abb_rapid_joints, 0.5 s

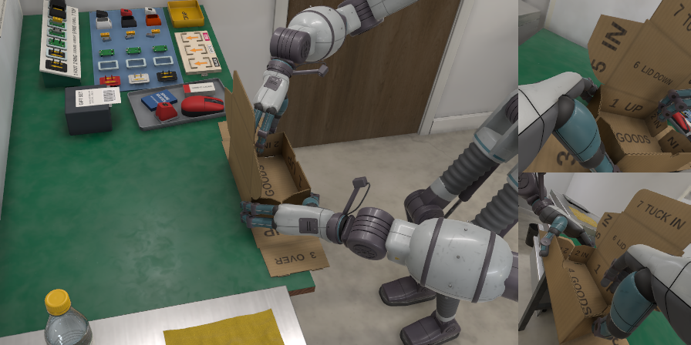R joints 43 43 -36 116 54 -47 -7, 646 -82 875, 21 25 -94, 61 72 33, 61, tips 18 13 153, 30 95 154, 6 95 154. L joints 40 50 -46 106 65 -16 52, 655 93 835, 5 -88 -48, -100 -5 -2, 119, tips 21 21 147, 30 -140 146, 6 -138 150. Torso joints 492. Base. Camera 980 914 1731, -23 -70 -68, -96 26 6
T_ROB_R: MoveAbsJ [42.9,42.7,-36.0,115.6,53.9,-47.3,-6.8], vmax, fine, tool0;
T_ROB_R: g_MoveTo 61.5;
T_ROB_R: Set_thumb [17.8,13.4,152.9];
T_ROB_R: Set_index [30.4,95.3,154.5];
T_ROB_R: Set_middle [5.8,95.3,154.0];
T_ROB_L: MoveAbsJ [39.9,49.6,-45.6,105.9,65.5,-16.0,52.0], vmax, fine, tool0;
T_ROB_L: g_MoveTo 119.0;
T_ROB_L: Set_thumb [20.9,21.1,146.8];
T_ROB_L: Set_index [29.8,-139.9,145.9];
T_ROB_L: Set_middle [6.4,-138.5,150.4];
Set_torso [492.2];
Set_base [0.0,0.0,0.0];

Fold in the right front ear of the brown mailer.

T_ROB_R: MoveAbsJ [42.2,47.6,-34.2,115.6,66.8,-41.6,-16.2], vmax, fine, tool0;
T_ROB_R: g_MoveTo 52.0;
T_ROB_R: Set_thumb [22.3,22.0,153.1];
T_ROB_R: Set_index [30.7,95.5,154.5];
T_ROB_R: Set_middle [5.8,96.2,153.8];
T_ROB_L: MoveAbsJ [40.5,49.8,-46.4,105.6,66.8,-16.3,51.4], vmax, fine, tool0;
T_ROB_L: Set_thumb [19.5,9.5,149.8];
T_ROB_L: Set_index [30.4,-133.5,148.4];
T_ROB_L: Set_middle [5.2,-124.9,152.9];
Set_base [0.0,0.1,0.0];
